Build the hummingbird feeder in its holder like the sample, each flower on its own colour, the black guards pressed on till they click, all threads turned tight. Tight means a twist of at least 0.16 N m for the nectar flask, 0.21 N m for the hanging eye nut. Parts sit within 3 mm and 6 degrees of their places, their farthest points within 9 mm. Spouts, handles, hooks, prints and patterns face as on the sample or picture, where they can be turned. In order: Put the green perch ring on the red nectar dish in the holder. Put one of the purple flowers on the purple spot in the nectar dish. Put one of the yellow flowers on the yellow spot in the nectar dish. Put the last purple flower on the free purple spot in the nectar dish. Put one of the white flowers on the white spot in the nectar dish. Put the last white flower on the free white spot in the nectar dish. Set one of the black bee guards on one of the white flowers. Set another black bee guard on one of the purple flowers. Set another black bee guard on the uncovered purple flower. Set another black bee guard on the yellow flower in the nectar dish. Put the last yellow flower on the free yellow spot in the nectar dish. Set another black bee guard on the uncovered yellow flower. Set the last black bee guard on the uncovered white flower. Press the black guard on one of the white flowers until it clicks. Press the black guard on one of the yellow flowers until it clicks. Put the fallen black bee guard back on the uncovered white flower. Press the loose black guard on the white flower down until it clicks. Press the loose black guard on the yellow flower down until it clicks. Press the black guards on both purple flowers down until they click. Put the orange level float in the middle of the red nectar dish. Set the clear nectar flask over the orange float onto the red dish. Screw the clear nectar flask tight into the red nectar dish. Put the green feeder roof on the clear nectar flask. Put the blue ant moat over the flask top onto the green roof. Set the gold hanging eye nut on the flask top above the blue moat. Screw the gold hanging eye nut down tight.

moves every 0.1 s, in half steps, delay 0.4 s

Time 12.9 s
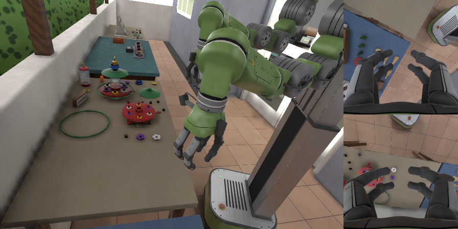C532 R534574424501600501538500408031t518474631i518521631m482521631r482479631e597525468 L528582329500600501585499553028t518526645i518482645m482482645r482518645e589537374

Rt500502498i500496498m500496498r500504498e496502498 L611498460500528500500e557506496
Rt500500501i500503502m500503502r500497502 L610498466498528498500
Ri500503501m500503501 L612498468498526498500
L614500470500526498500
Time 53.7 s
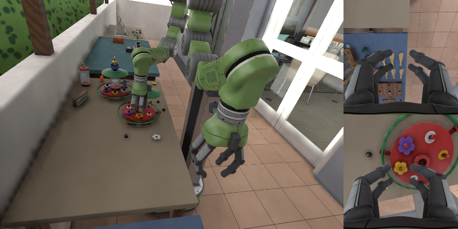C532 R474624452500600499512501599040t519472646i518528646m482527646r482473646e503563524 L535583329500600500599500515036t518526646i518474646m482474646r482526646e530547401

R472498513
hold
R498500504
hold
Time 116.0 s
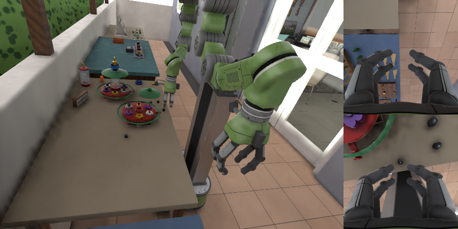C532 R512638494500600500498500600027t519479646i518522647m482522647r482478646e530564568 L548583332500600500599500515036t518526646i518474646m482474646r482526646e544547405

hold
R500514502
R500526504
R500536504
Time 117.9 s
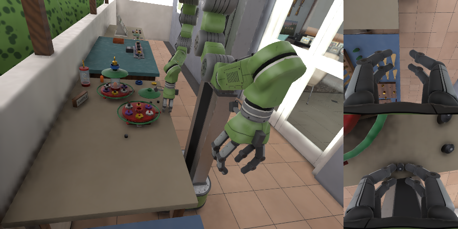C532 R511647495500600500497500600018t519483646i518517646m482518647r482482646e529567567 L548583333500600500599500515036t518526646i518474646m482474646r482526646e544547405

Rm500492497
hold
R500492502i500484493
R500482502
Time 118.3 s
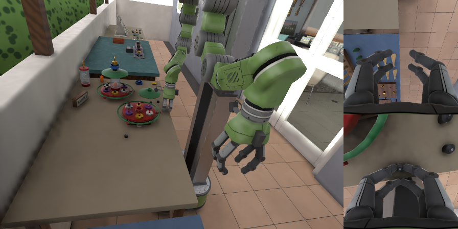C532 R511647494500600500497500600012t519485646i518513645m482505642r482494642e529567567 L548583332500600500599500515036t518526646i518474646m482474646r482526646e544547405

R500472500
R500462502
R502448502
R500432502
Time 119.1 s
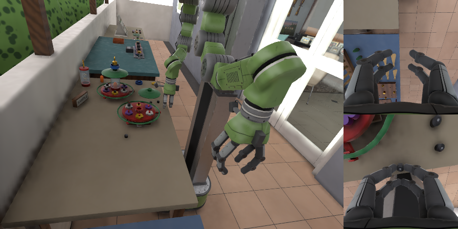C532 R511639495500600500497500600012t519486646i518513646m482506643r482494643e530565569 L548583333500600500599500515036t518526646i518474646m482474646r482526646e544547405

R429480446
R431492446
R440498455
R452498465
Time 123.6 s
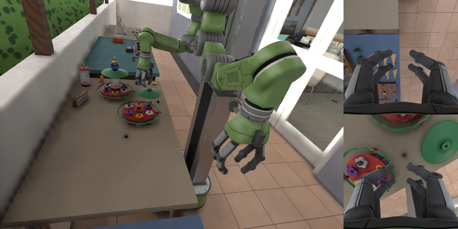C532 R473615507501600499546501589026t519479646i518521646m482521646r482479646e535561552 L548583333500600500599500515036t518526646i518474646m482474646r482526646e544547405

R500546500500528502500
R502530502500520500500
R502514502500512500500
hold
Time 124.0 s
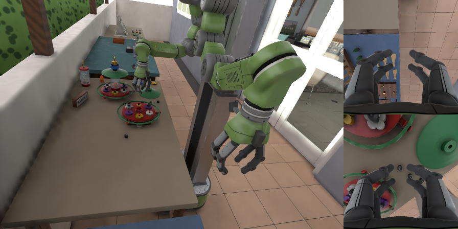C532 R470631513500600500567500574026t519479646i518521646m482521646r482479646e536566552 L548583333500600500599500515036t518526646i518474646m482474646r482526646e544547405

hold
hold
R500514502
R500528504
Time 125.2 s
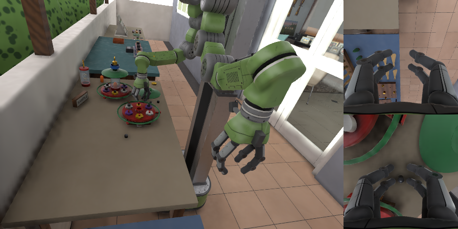C532 R469646513500600500578500563026t519479646i518521646m482521646r482479646e535570551 L548583333500600500599500515036t518526646i518474646m482474646r482526646e544547405

Rt500505500i500495500m500495500r500505500
R500502502t500510500i500490500m500490500r500510500
Rt500503499i500496499m500495499r500504499
Rt500507497i500489496m500488496r500511496
Rt500510496i500484493m500483493r500517493
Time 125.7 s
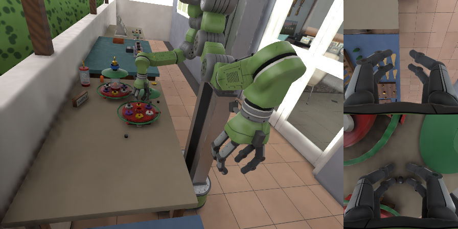C532 R470647513500600500578500563026t519479646i518521646m482521646r482479646e535570551 L548583333500600500599500515036t518526646i518474646m482474646r482526646e544547405

Rt500511496i500484494m500482493r500517493
Ri500490496
Rt500501500i500498500m500487496r500512496
Rt500495502i500507503m500497499r500503499
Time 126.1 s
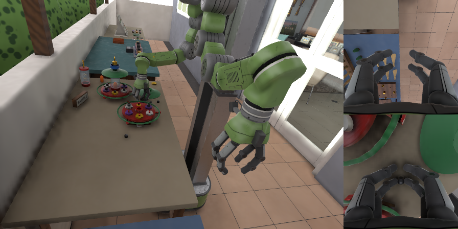C532 R470647513500600500578500563002t519490644i518508643m482514645r482486645e535570551 L548583333500600500599500515036t518526646i518474646m482474646r482526646e544547405

hold
R502492502m500497499r500503499
R502482502t500503499i500497499m500490497r500510497
R500470502t500508497i500488495m500484494r500517494
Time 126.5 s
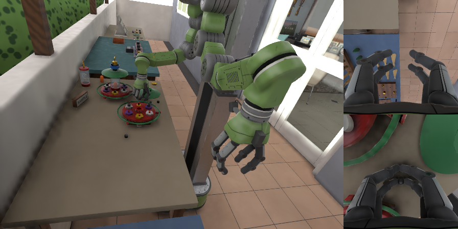C532 R469647513500600500578500563000t519492644i518505642m482514646r482486646e535570551 L548583333500600500599500515036t518526646i518474646m482474646r482526646e544547405

R500462502t500509497m500483493r500517493
R500448502500504500500t500505498
R500432498500512500500t500498501i500502501m500492497r500507497
R497416492502516500500t500495502i500507503m500497499r500503499
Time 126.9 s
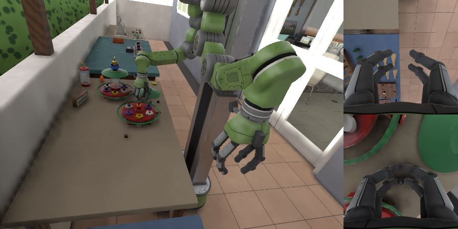C532 R470645513500600500578500563003t519490645i518508644m482514646r482485646e536570551 L548583333500600500599500515036t518526646i518474646m482474646r482526646e544547405

R496410479502518500500i500506502
R491426449500520498500t500499500i500502500m500494498r500507498
R484452420500522498500t500505498i500493497m500487495r500513495
R480478401500520498500t500509496i500488495m500483493r500517493
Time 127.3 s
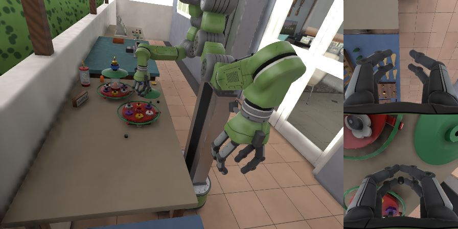C532 R470633513499600500581501559000t519491644i518505643m482514646r482486646e536568552 L548583333500600500599500515036t518526646i518474646m482474646r482526646e544547405

R479492395500520500500t500507497
R481500395498520500500t500502499i500497499m500487495r500513495
R483500398498520500500t500495502i500507503m500497499r500503499
R484500404498520500500
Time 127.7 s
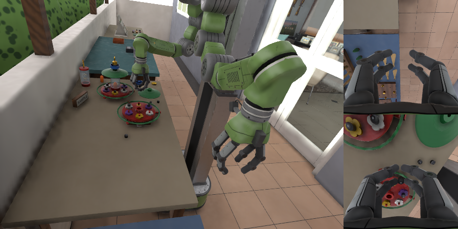C532 R467619498500600500589500545000t519492644i518505643m482514646r482486646e526566546 L548583333500600500599500515036t518526646i518474646m482474646r482526646e544547405

R485498414498520500500
R488498428498520500500t500503499i500496498m500490496r500510496
R490498443498520500500t500508496i500488494m500483493r500517493
R492500459498516502500t500508496i500488494
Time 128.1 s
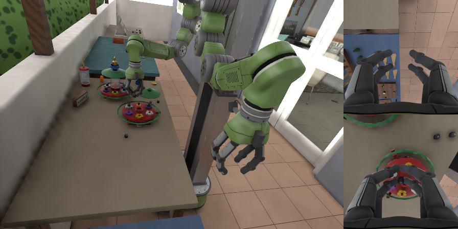C532 R463620479500600501594500534001t519490645i518507644m482514646r482485646e516567537 L548583332500600500599500515036t518526646i518474646m482474646r482526646e544547405

R497498474498512502500m500483493
R499498490t500498501i500502501m500493497r500507497
R500498498t500495502i500507503m500497499r500503499
hold
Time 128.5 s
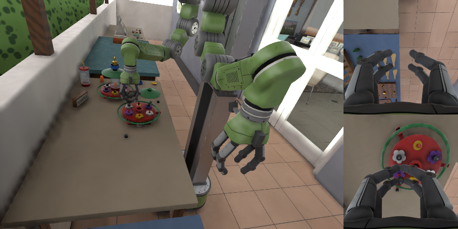C532 R460619463500600501598500519000t519492643i518504642m482514646r482486646e507565524 L548583332500600500599500515036t518526646i518474646m482474646r482526646e544547405

Rt500499500i500502501m500494498r500506498
Rt500505498i500493497m500487495r500513495
Rt500509496i500488494m500483492r500517492
Rt500507497m500483493r500517493
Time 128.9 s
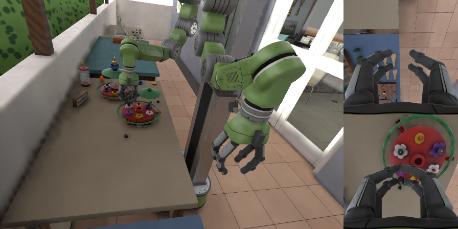C532 R460620462500600500599500516003t519489645i518508644m482514646r482485646e507565523 L548583333500600500599500515036t518526646i518474646m482474646r482526646e544547405

Ri500493497
Rt499500500i500499500m500490496r500510496
R502512502t500495502i500507503m500497499r500503499
R502530502t500494502
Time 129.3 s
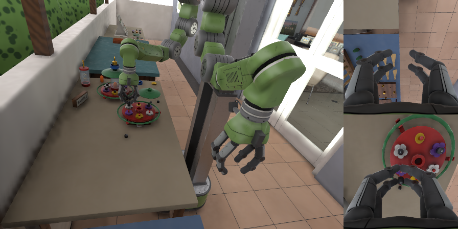C532 R460620462500600500599500516000t519492643i518504642m482514646r482486646e507565523 L548583332500600500599500515036t518526646i518474646m482474646r482526646e544547405

R502542502t500497501i500504502m500495499r500505499
R502542502t500504499i500494498m500488496r500512496
R502532502498502500500t500509496i500487494m500483493r500517493
R502522504
R502516502t500504499i500495498m500485494r500515494
R502514502t500496502i500506503m500496499r500504499
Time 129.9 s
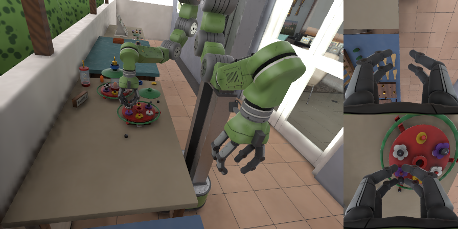C532 R460626462500600500599500516007t518488645i518510645m482515646r482485646e507567523 L548583333500600500599500515036t518526646i518474646m482474646r482526646e544547405

R502508502t500495502i500507503m500497499r500503499
Ri500506502
Rt500501500i500498499m500491497r500508497
Rt500507497i500490495m500485493r500515494
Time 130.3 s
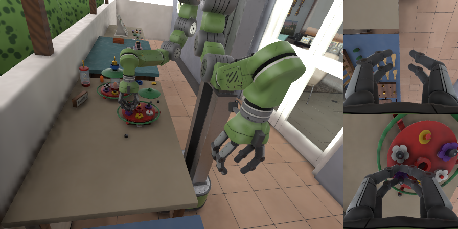C532 R460630462500600500599500516000t518492643i518504642m482514646r482486646e507568523 L548583332500600500599500515036t518526646i518474646m482474646r482526646e544547405

Rt500509496i500488494m500483492r500517492
Rt500506497r500517493
Rt500502499i500497499m500487495r500514495
Rt500495502i500507503m500497499r500503499
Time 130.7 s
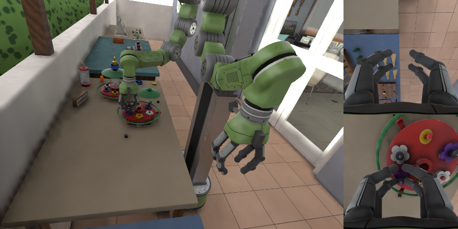C532 R460632462500600500599500516006t518488645i518510645m482515646r482485646e507568523 L548583333500600500599500515036t518526646i518474646m482474646r482526646e544547405

hold
hold
Rt500502499i500498499m500492497r500509497
R502500502t500501499i500498499m500493497r500507497
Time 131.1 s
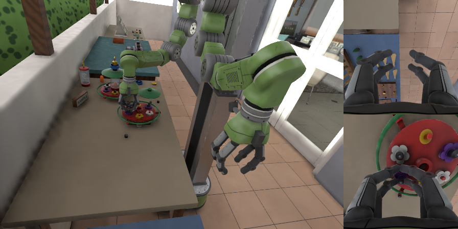C532 R460632462500600500599500516000t518492643i518504642m482513646r482486646e507568523 L548583333500600500599500515036t518526646i518474646m482474646r482526646e544547405

Rt500497500i500504500m500499499r500501499
Rt500491502i500511502m500505500r500495500
Rt500490502i500512503m500507501r500493501
R500492502i500509502m500507501r500493501
R500482502m500504501r500496501
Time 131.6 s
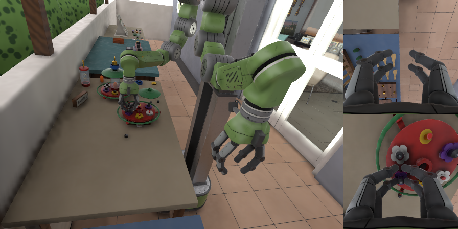C532 R460632462500600500599500516003t518489644i518508644m482514646r482486646e507568523 L548583333500600500599500515036t518526646i518474646m482474646r482526646e544547405

R502470502r500499500
R502462500500498500500
R505450490500492500500
R507444475500486500500
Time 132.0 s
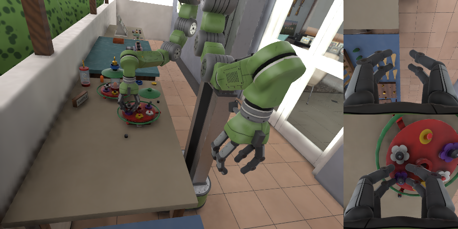C532 R460631462500600500599500516024t518479646i518520646m482520646r482480647e507568523 L548583333500600500599500515036t518526646i518474646m482474646r482526646e544547405

R512456441500482500500
R518478411500478500500
R519492393500476500500
R520498389500476500500
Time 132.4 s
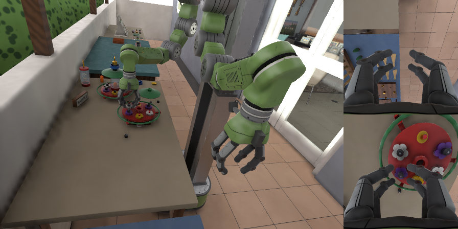C532 R460624461500600499598500518027t518478646i518521647m482522647r482479647e507566523 L548583333500600500599500515036t518526646i518474646m482474646r482526646e544547405

R522504392500476500500
R521516400498476500500
R516544425498476500500
R511568455498478500500
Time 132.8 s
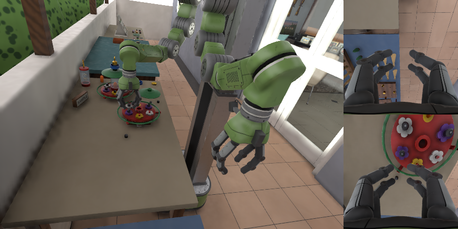C532 R463618445500600500595500532027t518478646i518521647m482522647r482479647e503561511 L548583333500600500599500515036t518526646i518474646m482474646r482526646e544547405

R506576483496478500500
R502566498496478502500e494488483
R502550504496480502500e495488487
R502532504498486502500e495490489
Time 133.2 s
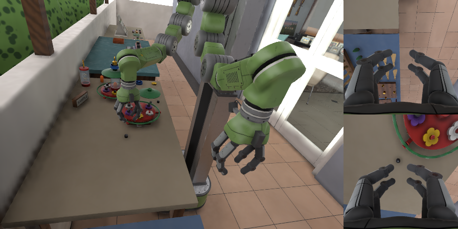C532 R466622424500600501588499548027t518478646i518522647m482522647r482479647e499553493 L548583332500600500599500515036t518526646i518474646m482474646r482526646e544547405

R502516504e496498496
R502504502498498500500e498500498
Re500500500
hold
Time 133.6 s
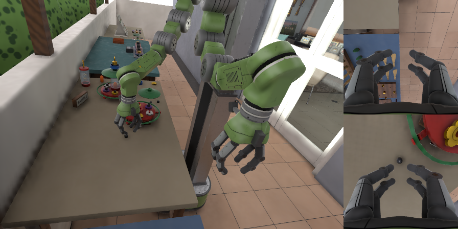C532 R467636421500600500579500561027t518478646i518522647m482522647r482479647e498549489 L548583332500600500599500515036t518526646i518474646m482474646r482526646e544547405

R500500504
R500510504
R500522504
R498532502502500502500
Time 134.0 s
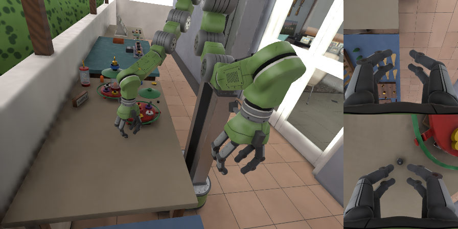C532 R467638422500600500578500563027t518478646i518522647m482522647r482479647e498550488 L548583332500600500599500515036t518526646i518474646m482474646r482526646e544547405

R498534502e482454460
R502524502e484446464
R505514507498500500500e487454472
R503502506e492468485
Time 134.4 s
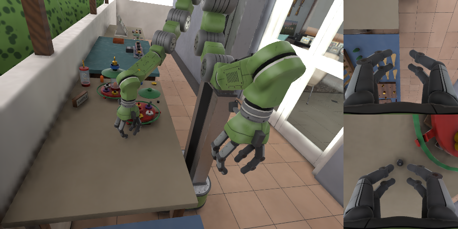C532 R467641422500600500578500563027t518478646i518522647m482522647r482479647e497549487 L548583333500600500599500515036t518526646i518474646m482474646r482526646e544547405

hold
hold
hold
R502500502t500503500i500497500m500497500r500503500
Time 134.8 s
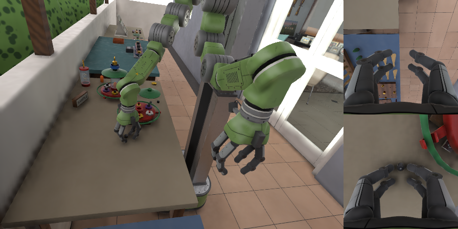C532 R466646422500600500578500563027t518478646i518522647m482522647r482479647e494539480 L548584332500600500599500515036t518526646i518474646m482474646r482526646e544547405

Rt500508500i500492500m500491500r500508500
Rt500501499i500497499m500497499r500503499
Rt500505498i500491497m500490497r500509497
Rt500510496i500485494m500485494r500515494
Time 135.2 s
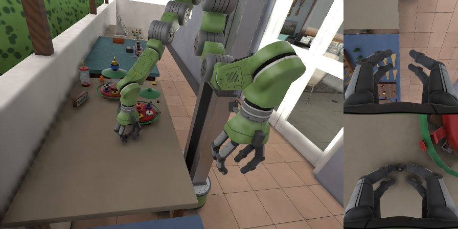C532 R466646422500600500578500563027t518478646i518522647m482522647r482479647e493538479 L548583333500600500599500515036t518526646i518474646m482474646r482526646e544547405

Rt500513496i500482493m500482493r500518493
Rr500513495
Rt500511496i500485494m500492497r500508497
hold
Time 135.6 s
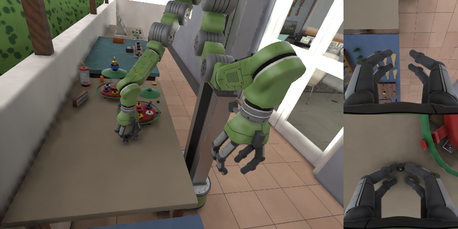C532 R466647422500600500578500563017t518483646i518516646m482516646r482484646e493540480 L548583332500600500599500515036t518526646i518474646m482474646r482526646e544547405

hold
R502490502e508528517
R502480502e517552532
R502470504e518556538
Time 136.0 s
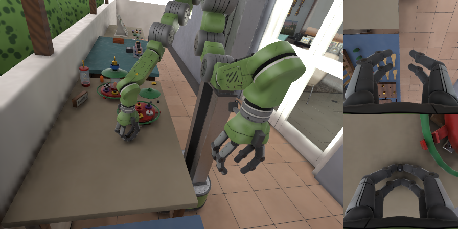C532 R466647422500600500578500563011t519486646i518513645m482506643r482494642e493540480 L548583332500600500599500515036t518526646i518474646m482474646r482526646e544547405

R502460504e515542530
R502446504e513532526
R504430504
R505412509
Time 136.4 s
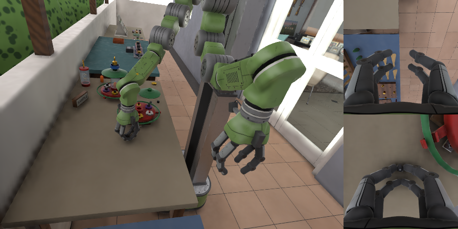C532 R466645421500600500577500563011t519486646i518513645m482506643r482494643e495545483 L548584332500600500599500515036t518526646i518474646m482474646r482526646e544547405

R508406519
R519424546
R532454574
R539480589
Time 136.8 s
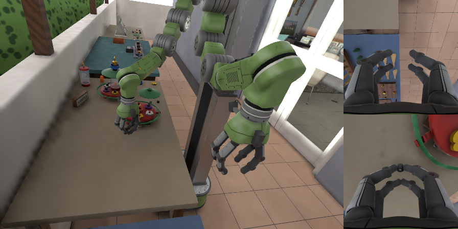C532 R466635422500600499578501563011t519486646i518513645m482506643r482494643e498554491 L548583333500600500599500515036t518526646i518474646m482474646r482526646e544547405

R537494586
R532500576
R524502559
R516502540
